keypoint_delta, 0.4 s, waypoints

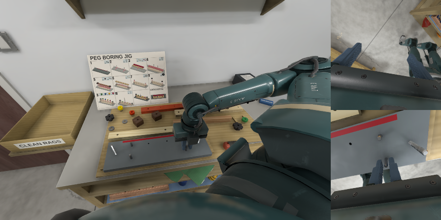R 84 440 277, 0 100 1, 99 0 16, 16. L -558 211 -189, 0 100 0, 81 0 59, 110. Base. Head -36 42. Camera 500, 0 67 74, 100 0 0

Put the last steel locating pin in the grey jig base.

R500496500496500499505500500 L500500500 B500500500
